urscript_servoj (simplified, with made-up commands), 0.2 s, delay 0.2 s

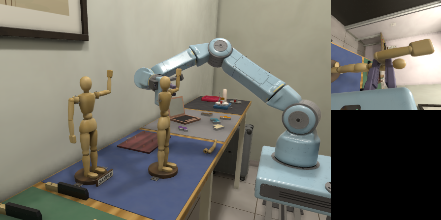R joints 13 53 48 80 -7 129 -72, 483 241 1097, -84 55 -6, -5 3 100, 14. Torso joints 481. Base. Camera 159 1008 1223, 40 -88 -24, -91 -42 2
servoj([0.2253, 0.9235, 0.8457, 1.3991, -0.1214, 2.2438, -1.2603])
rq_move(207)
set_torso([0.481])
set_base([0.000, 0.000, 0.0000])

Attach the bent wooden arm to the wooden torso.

servoj([0.2167, 0.9321, 0.8336, 1.4000, -0.1278, 2.2235, -1.2586])
rq_move(254)
